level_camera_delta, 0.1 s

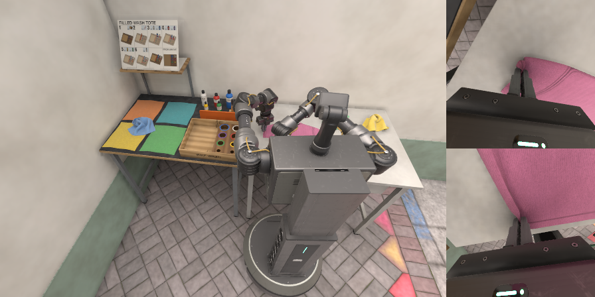R 255 1061 805, 0 100 0, 99 0 -17, 4. L 229 1061 1120, 0 100 0, 94 0 34, 4. Base. Camera 1855, -4 74 67, 100 6 0

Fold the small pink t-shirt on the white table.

R503502500500500500498 L501503501500500500498 B500500500
